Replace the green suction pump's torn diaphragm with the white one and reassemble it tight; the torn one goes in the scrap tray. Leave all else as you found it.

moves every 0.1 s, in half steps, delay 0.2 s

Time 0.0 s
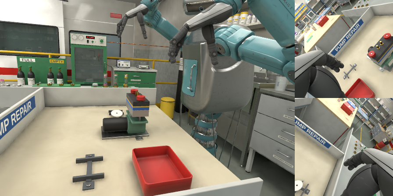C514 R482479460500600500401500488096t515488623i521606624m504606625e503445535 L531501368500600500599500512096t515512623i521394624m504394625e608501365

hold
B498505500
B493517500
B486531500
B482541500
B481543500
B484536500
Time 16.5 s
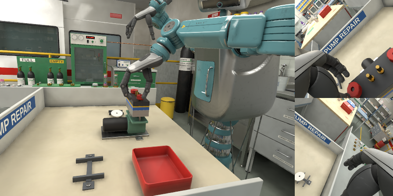C514 R491479467500600500401500488096t515488623i521606624m504606625e515445543 L494532389500600499596500528034t504477623i524428625m506428625e568485341

L462500495t512495501
L472500472t508490500
L487500461t503488499
L507500457t497488499e533490484
L524500462t491490499
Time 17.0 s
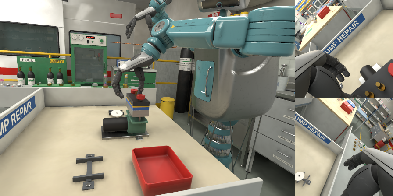C514 R491479468500600500401500488096t515488623i521606624m504606625e515445543 L487532390500600500596500527044t524487625i524428625m506428625e562485344

L537502477t488497500
L540504501t490504501
L531504526t491511502
L516504539t495515503
L495502544t499518503
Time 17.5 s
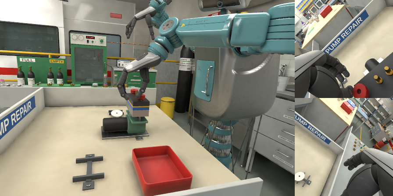C514 R491479467500600500401500488096t515488623i521606624m504606625e515444543 L493531385499600500596501528022t514465621i524428625m506428625e569484340

L479502541t507517503
L466502526t513510503
L460500502t518499502
L469500474t515490501
L485500460t508484500
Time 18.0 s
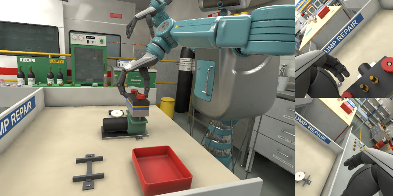C514 R491479468500600500401500488096t515488623i521606624m504606625e515444543 L488532392500600500596500527053t513496625i524428625m506428625e562485344

L507500457t500483499
L521500462t494484499
L533502476t488487499
L536502490t482493500
L531500507t478501501
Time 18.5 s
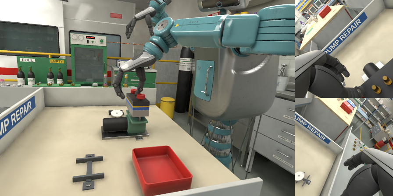C514 R491479468500600500401500488096t515488623i521606624m504606625e515444543 L489531387499600501596500528032t536476623i524428625m506428625e566485342

L521500519t475508503
L501500523t474514503e478496509
L482502516t476514502e471496514
L468504503t480510500e475500512
L465502485t484505499e486500506
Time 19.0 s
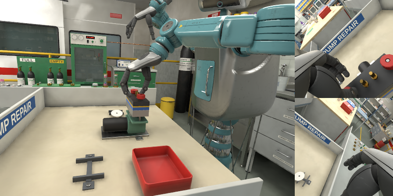C514 R491479467500600500401500488096t515488623i521606624m504606625e515444543 L492531393499600500596501528031t519474624i524428625m506428625e565485342

L474502466e507500495
L487504452t489494498e522498488
L506504446t487490498
L522504449t482486497
L534506463t477485497
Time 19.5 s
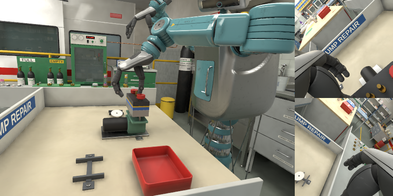C514 R491479468500600500401500488096t515488623i521606624m504606625e515444543 L487531390500600501596500528047t522490625i524428625m506428625e562484344

L537506477t474488497
L531506493t467491497
L516506506t469497498
L495508512t469498497
L474508511t478493495
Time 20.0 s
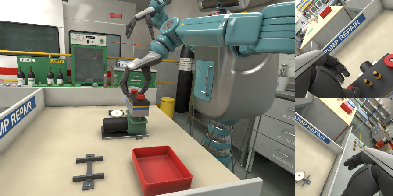C514 R491479468500600500401500488096t515488623i521606624m504606625e515444543 L494530391499600501596500528034t523477624i524428625m506428625e567484341

L461506505t490491497
L460502490t498487498
L468502473t508483500
L483504465t515483502
L507502463t516495503
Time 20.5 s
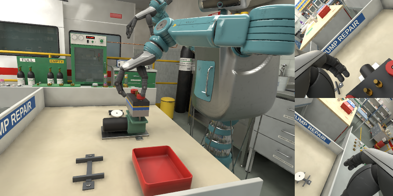C514 R491479467500600500401500487096t515488623i521606624m504606625e515444543 L488531391500600500596500528038t489481619i524428625m506428625e562485344

L524500471t515505503
L533500487t513508503
L537500507t508507502
L537500528
L530500538500506500500t503504501e496494502
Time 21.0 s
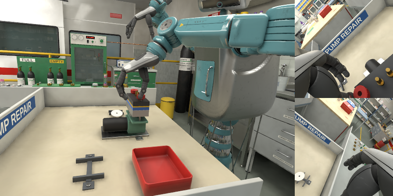C514 R491479467500600500401500488096t515488623i521606624m504606625e515444543 L492531385500600500596500528032t512476624i524428625m506428625e568485341

L517500529500524500500t504503500
L505500510500534500500
L500500500501522499500
L500500500501508499500
hold
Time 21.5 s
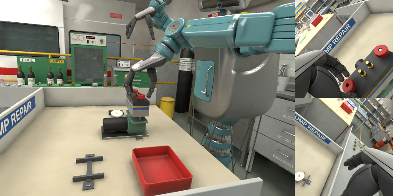C514 R491479467500600500401500488096t515488623i521606624m504606625e515444543 L497531390500600500599500511036t516479624i524428625m506428625e572484339

Lt499499500
L499500499500494500500
L499500499500476500500
L493500505500466500500
L474502514500476500500
